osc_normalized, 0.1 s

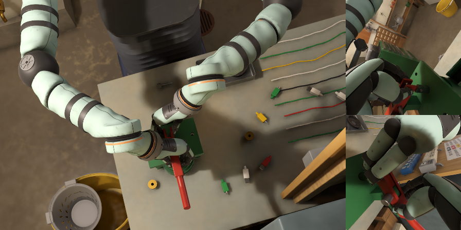R 645 -47 287, 30 -6 -95, 2 100 -6, 14, tips 14 24 104, 20 51 105, 5 51 104. L 569 -46 292, 30 -7 -95, 3 100 -6, 11, tips 13 -30 103, 20 -53 106, 6 -53 105. Base. Camera 879 -21 1303, -33 0 -94, 26 96 -9

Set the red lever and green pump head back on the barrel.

[-0.001, -0.001, -0.021, -0.008, -0.002, 0.002, 1.00, 0.000, 0.000, 0.000, 0.000, 0.000, 0.000, 0.000, 0.000, 0.000, -0.002, 0.000, -0.022, -0.002, -0.005, 0.005, 1.00, 0.000, 0.000, 0.000, 0.000, 0.000, 0.000, 0.000, 0.000, 0.000, 0.000, 0.000, 0.000]
